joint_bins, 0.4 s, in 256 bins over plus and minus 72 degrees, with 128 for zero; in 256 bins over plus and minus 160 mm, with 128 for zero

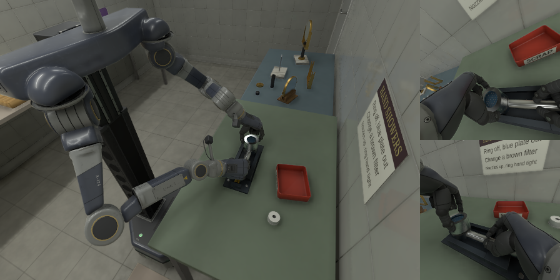R joints 44 42 -104 93 9 -23 86, 475 70 37, 5 72 -69, 98 11 18, 0, tips 17 38 123, 16 58 125, 7 44 65, -10 43 58, -22 41 52. L joints 44 43 -82 108 9 -99 72, 481 173 73, 1 -1 -100, -88 -47 0, 36, tips 14 -11 124, 15 -80 126, 6 -45 63, -10 -43 56, -22 -42 50. Torso joints 622. Base. Camera 602 -474 702, -32 65 -69, 92 38 -6

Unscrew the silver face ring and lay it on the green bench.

128 128 128 128 128 128 128 0 128 128 128 128 128 128 128 128 128 128 128 128 128 128 128 110 136 133 116 132 105 167 56 128 128 128 128 128 128 128 128 128 128 128 128 128 128 128 128 128 128 128
